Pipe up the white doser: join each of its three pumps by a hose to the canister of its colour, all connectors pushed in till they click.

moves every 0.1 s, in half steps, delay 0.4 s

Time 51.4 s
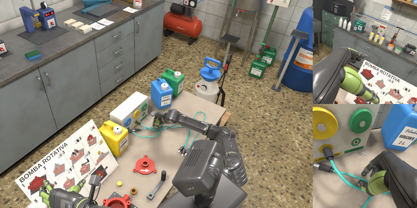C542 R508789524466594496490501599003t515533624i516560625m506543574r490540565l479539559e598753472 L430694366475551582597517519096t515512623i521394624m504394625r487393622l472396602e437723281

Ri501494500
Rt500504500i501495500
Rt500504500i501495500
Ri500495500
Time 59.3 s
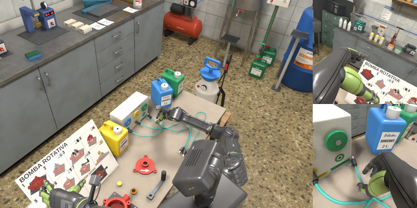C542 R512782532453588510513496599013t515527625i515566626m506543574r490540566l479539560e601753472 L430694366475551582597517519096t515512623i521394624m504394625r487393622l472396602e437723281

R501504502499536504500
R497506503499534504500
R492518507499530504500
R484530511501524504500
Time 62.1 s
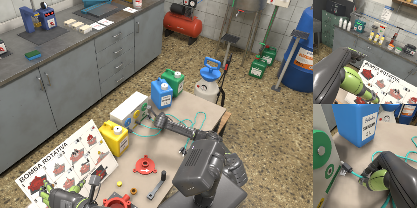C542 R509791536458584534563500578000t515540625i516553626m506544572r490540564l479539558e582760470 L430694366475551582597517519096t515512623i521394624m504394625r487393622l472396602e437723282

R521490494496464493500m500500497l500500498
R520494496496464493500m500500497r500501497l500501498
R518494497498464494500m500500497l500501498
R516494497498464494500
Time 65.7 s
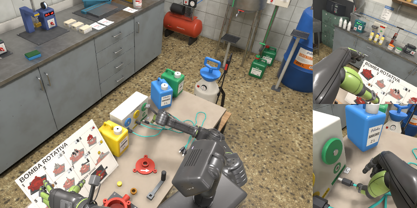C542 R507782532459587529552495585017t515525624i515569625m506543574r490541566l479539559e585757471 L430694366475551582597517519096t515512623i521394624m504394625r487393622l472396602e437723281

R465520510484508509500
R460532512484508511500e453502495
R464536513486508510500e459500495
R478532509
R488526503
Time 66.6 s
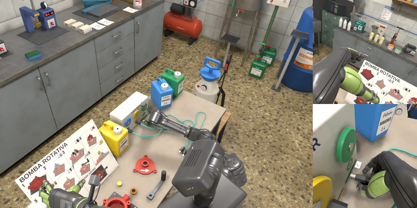C542 R498791536454586522557510581016t515525624i516568625m506543574r490541566l479539559e574758470 L429694366475551582597517519096t515512623i521394624m504394625r487393622l472396602e438723281

hold
Rt500504500i500496500
hold
Rt500503500
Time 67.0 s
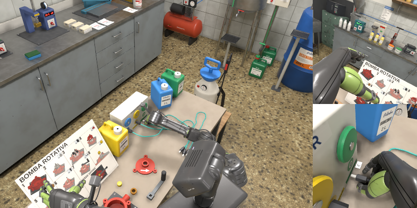C542 R497791536454586522557509581014t515527624i516567625m506543574r490541566l479539559e573758470 L430694366475551582597517519096t515512623i521394624m504394625r487393622l472396602e437723281

Rt500503500i500497500
Rt500504500i500497500
Rt500498500
R501510498t500502499i499498499
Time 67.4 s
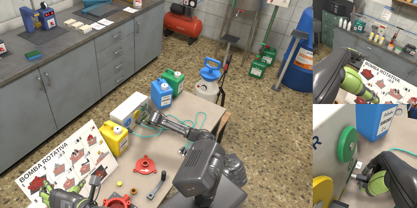C542 R497791536454586522557509581008t515531624i516564625m506543574r490541566l479539559e572758470 L430694366475551582597517519096t515512623i521394624m504394625r487393622l472396602e438723281

Rt500507498i500494498m500500498r500500499l500500499
Rt501512497i501492498m501500497r500500497l500500497
R503510495499500504500i501492498l501500497
R503510495505502511500m500500497r500500497
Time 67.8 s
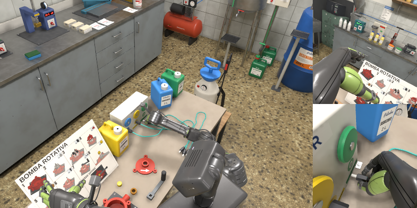C542 R497791536454586522557509581007t515531624i516563625m506543574r490541566l479539559e572758470 L430694366475551582597517519096t515512623i521394624m504394625r487393622l472396602e438723281

R503512495509502516500m500500497r500500497l501501498
R505512494512502519500m500500497l500500498
R505512496512502519500i501492498m500500497r500500497l500500498
R503512497509502516500i501491498m500500497l500500498
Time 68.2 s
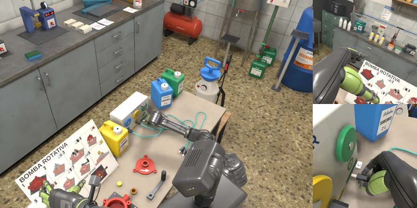C542 R497791536452585524557510581004t515534624i516562625m507543571r490541563l479539557e573759470 L430694366475551582597517519096t515512623i521394624m504394625r487393622l472396602e438723281

R501510498505500511500m500500497r500501497l500501498
R502510499502500506500
Rt501510497m500501497r500501498l500501498
hold
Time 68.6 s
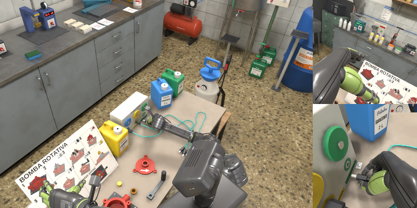C542 R498792535443576532557509581004t515533624i516562625m507543568r490540560l479539555e579763468 L430694366475551582597517519096t515512623i521394624m504394625r487393622l472396602e438723281

hold
R500502500t500509498i500493498m500500501
R502498499t500502499i499499499m500498503r500500503l501499502
R502498499t500494500i499505500m500499507r500499504l501499506
R502498499t500492500i499507501r500499508l500499505
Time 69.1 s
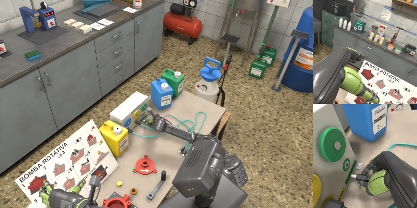C542 R498792535439571534557510581004t515533624i516561625m507544563r490541557l478541552e581765468 L430694365475551582597517519096t515512623i521394624m504394625r487393622l472396602e438723281

R502492499497498490500t500492500i499508501m500500504l500499504
R502484499494498481500i499507501m500500502l500499503
R500478500491498476500t500498500m500500502r500500502l500500504
R500476500489498470500i501500500m500500502l500500503
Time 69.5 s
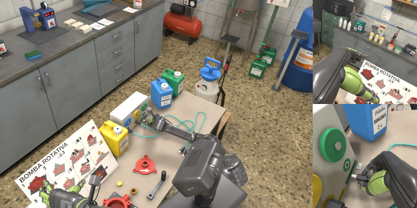C542 R498791535439572534557510581005t515532624i515562625m507543565r490541558l479540552e581765468 L430694366475551582597517519096t515512623i521394624m504394625r487393622l472396602e438723281

R499476498489496470500i500499500m500500502l500500501
R502478499490496474500t500501500m499500502e465464510
R502482499493498477500i500499500e471468506
R502484499495498483500m500501502
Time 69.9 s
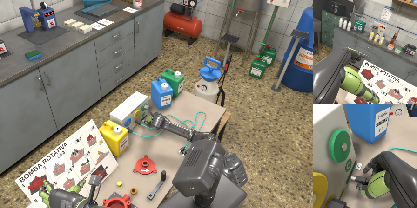C542 R498789535448580530557507582018t515524624i515570626m507543571r490540566l479539559e577761469 L430694366475551582597517519096t515512623i521394624m504394625r487393622l472396602e438723281

R501492498497500490500
hold
R502498501500500500500
hold
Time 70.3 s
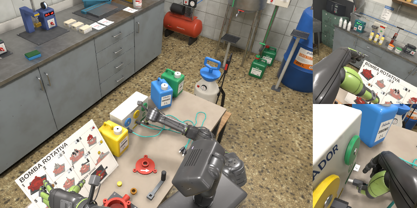C542 R498785535465591522557501582017t515525624i515570626m506543573r490540566l479539560e569754471 L430694366475551582597517519096t515512623i521394624m504394625r487393622l472396602e437723282

hold
R503504495501498510500
R502512493499496519500
R503524495498496521500
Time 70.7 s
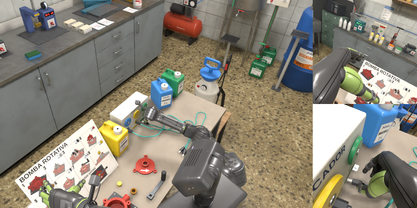C542 R498785535469593521556500583017t515525624i515569626m507544574r490540566l479539560e567753471 L430694366475551582597517519096t515512623i521394624m504394625r487393622l472396602e437723282

R497530497500496521500
R496532499500498515500
R494526500
hold
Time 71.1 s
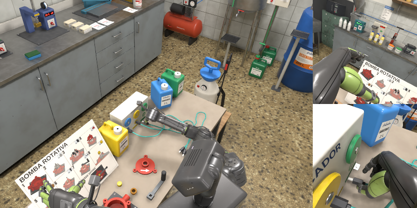C542 R498786534463591520555504583017t515525624i515569626m507544574r490540566l479539560e571755471 L430694366475551582597517519096t515512623i521394624m504394625r487393622l472396602e437723282

R497514497t500504500i499496500
Ri499496500
Rt500504500i499496500
Rt500504500i500495500
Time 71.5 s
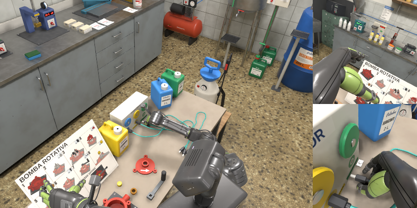C542 R497791534453586520553509584016t515525624i516568625m507544574r490540566l479539560e574759470 L430694366475551582597517519096t515512623i521394624m504394625r487393622l472396602e437723282

Rt500504500i500495500
Rt500504500i500495500
Rt500504500i500495500
Rt500501500i500498500
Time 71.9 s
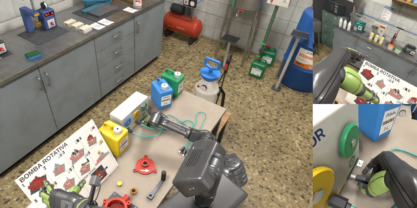C542 R497791534453586521553509584012t515528624i515566625m507544574r490540566l479539560e574759470 L430694366475551582597517519096t515512623i521394624m504394625r487393622l472396602e437723282

Rt501504498i501494498m500500499r500500499l500500499
Rt501509497i501490497m500500497r500500497l501500497
R499514496498500501500t501511497i501490497
R501512496502500508500m500500497r500500497l501501497
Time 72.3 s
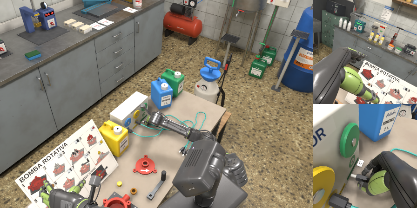C542 R497791534453586521553509584007t515531625i516562626m507544574r490540566l479539560e574759470 L430694365475551582597517519096t515512623i521394624m504394625r487393622l472396602e437723282

R501514496506500515500i501491497m500500497r500500497l501500497
R503514495508502519500m500500497
R503514495508502521500m500500497r500500497l500500498
R503514495509502518500
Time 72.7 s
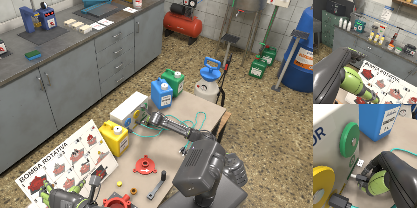C542 R496791534453586521553509584006t515532624i516560625m507544573r490540564l479539558e574759470 L430694366475551582597517519096t515512623i521394624m504394625r487393622l472396602e437723282

R501514498506500515500i501491498m500500497r499500497l500500498e522512496
R501512498502500508500
Rm500500497r500501498l500501498
hold
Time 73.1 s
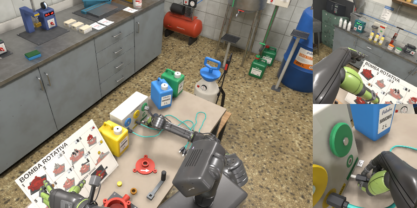C542 R497792534444578527553509584005t515532624i516560625m507544569r491540561l480539555e580763468 L430694366475551582597517519096t515512623i521394624m504394625r487393622l472396602e437723282

Rt501512497i501490497m500500497
Rm500501498r499501499l500501499
hold
hold
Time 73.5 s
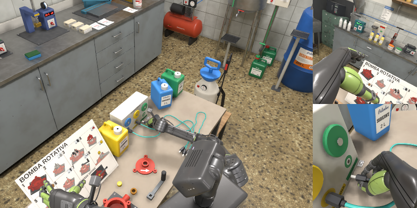C542 R497792534437571531553509585005t515532624i516559625m507544565r490540558l479540552e583765468 L430694366475551582597517519096t515512623i521394624m504394625r487393622l472396602e437723281

Rr500502499l500501499
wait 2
Rt502520493i502483493m500500501r500500501l500500501
Rt503529488i504475488
Ri505474488
Rt504529488m500500499r500501499
R507500494499500496500
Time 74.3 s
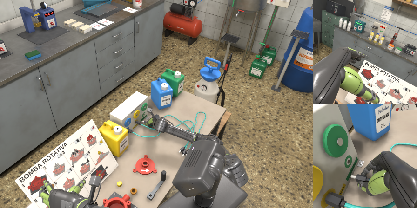C542 R497792534437571531553510585005t515532625i516559625m507545563r490543556l478542551e583765468 L430694366475551582597517519096t515512623i521394624m504394625r487393622l472396602e437723281

R518486489498502492500l500500499
R526466490497504484500
R528446496498504478500t503521493i503482493
R525448499497504476500t503518494i503484494
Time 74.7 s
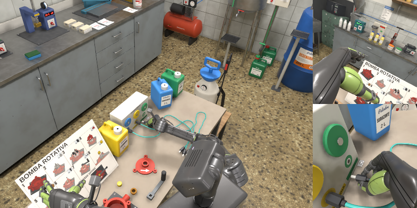C542 R496792534437571531553510585004t514532624i516558625m507545563r490543557l478542551e583765468 L430694366475551582597517519096t515512623i521394624m504394625r487393622l472396602e437723281

R519458501498504480500t502514496i502488496
R513474500498502486500
R507488502
hold
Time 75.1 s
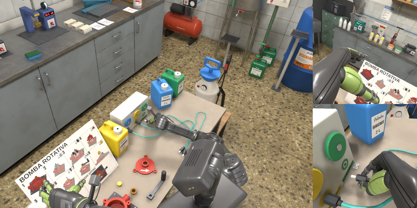C542 R500787532444577531555506583004t514533624i516558625m507545563r490543556l478542551e584762469 L430694366475551582597517519096t515512623i521394624m504394625r487393622l472396602e437723281

hold
hold
hold
hold
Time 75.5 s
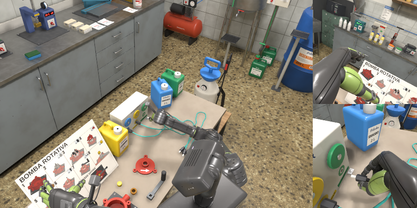C542 R504780532455584531557501582005t514532625i516559625m507545563r490543556l478542551e581758471 L430694366475551582597517519096t515512623i521394624m504394625r487393622l472396602e437723281

R493498506504502505500
R486498515507504510500
R484500517507504510500
R487500514506502507500
R493498506504500505500
hold
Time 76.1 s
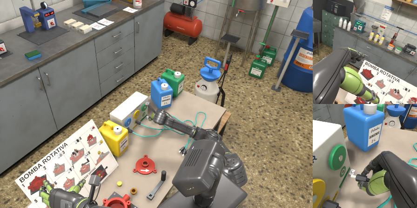C542 R504780533454583532557501582005t514532625i516559625m507545563r490543556l478542551e581758471 L430694366475551582597517519096t515512623i521394624m504394625r487393622l472396602e437723281

hold
hold
hold
R501498504
